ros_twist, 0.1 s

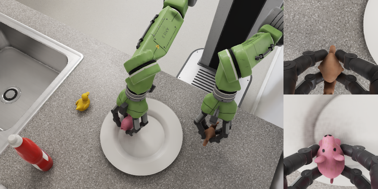R 798 -141 50, 29 -6 -96, 20 98 0, 26, tips 19 -22 147, 18 20 146, -18 20 146, -18 -18 146. L 704 100 75, 37 12 -92, 5 -99 -11, 9, tips 19 13 146, 18 -12 146, -18 -12 146, -18 12 146. Camera 1043 65 827, -41 -25 -88, -51 86 -1

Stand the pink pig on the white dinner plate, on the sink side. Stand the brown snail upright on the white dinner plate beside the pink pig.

right_twist: {linear: {x: 0.004, y: 0.001, z: -0.039}, angular: {x: 0.00, y: 0.00, z: 0.00}}
right_gripper: {position: 0.011}
right_thumb: {thumb_x: 0.000, thumb_y: 0.000, thumb_z: 0.000}
right_index: {index_x: 0.000, index_y: 0.000, index_z: 0.000}
right_middle: {middle_x: 0.000, middle_y: 0.000, middle_z: 0.000}
right_ring: {ring_x: 0.000, ring_y: 0.000, ring_z: 0.000}
left_twist: {linear: {x: 0.000, y: 0.000, z: 0.000}, angular: {x: 0.00, y: 0.00, z: 0.00}}
left_gripper: {position: 0.000}
left_thumb: {thumb_x: 0.000, thumb_y: 0.000, thumb_z: 0.000}
left_index: {index_x: 0.000, index_y: 0.000, index_z: 0.000}
left_middle: {middle_x: 0.000, middle_y: 0.000, middle_z: 0.000}
left_ring: {ring_x: 0.000, ring_y: 0.000, ring_z: 0.000}
